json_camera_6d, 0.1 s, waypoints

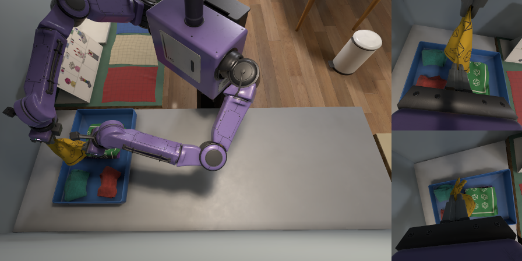R -523 31 744, -39 43 82, 0 -88 47, 5. L -424 65 807, -74 25 63, 5 -91 42, 3. Base. Camera 1757, -1 -42 -91
{"right": {"position": [-0.523, 0.031, 0.744], "rotation": [-0.922, -0.180, -0.342, -0.001, -0.884, 0.468], "gripper": 0.005}, "left": {"position": [-0.424, 0.065, 0.807], "rotation": [-0.675, -0.339, -0.655, 0.048, -0.907, 0.419], "gripper": 0.003}, "base": [0.000, 0.000, 0.000]}

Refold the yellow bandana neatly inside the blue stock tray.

{"right": {"position": [-0.521, 0.023, 0.741], "rotation": [-0.864, -0.225, -0.450, 0.002, -0.896, 0.444], "gripper": 0.000}, "left": {"position": [-0.434, 0.065, 0.818], "rotation": [-0.550, -0.369, -0.750, 0.048, -0.910, 0.412], "gripper": 0.005}, "base": [0.000, 0.000, 0.000]}
